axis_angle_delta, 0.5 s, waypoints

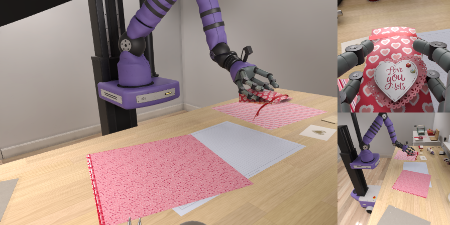R 605 161 878, 89 -14 -42, -16 -99 -1, 45, tips 18 -31 147, 18 31 147, -18 30 147, -18 -30 147. Camera 1075 -548 1076, -78 55 -30, 59 81 -5

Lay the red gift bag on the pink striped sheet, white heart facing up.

position: -6.6 10.5 0.0; rotation: -0.28 0.03 0.96 1.4; gripper: 4.5; thumb: 0.0 0.0 0.0; index: 0.0 0.0 0.0; middle: 0.0 -0.4 -0.1; ring: 0.0 0.4 0.0
